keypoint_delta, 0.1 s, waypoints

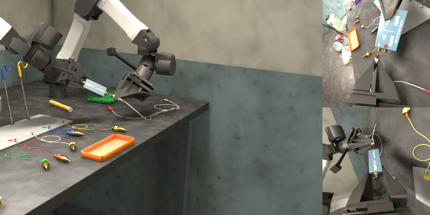R -213 290 1354, 55 54 64, -27 84 -47, 30. L -122 327 1384, -31 62 -72, -47 56 68, 10. Camera 413, 1 25 97, 100 -6 0

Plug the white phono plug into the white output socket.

R500500500498506495504490505 L498500500505495494496505507
